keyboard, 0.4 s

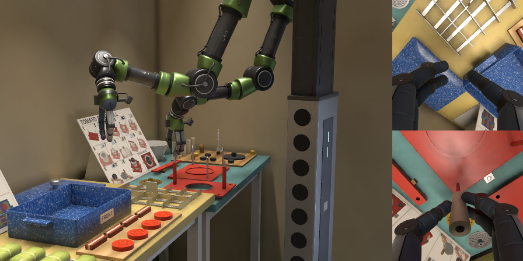R -87 420 2083, -1 100 -1, 60 -1 -80, 11, tips 0 -15 145, 12 14 147, -12 13 147. L -283 283 1648, 0 100 0, 36 0 -93, 27, tips 0 23 145, 12 -21 147, -12 -21 147. Base. Camera 536, 0 16 99, 100 0 0

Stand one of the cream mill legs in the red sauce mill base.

R> f28 x11
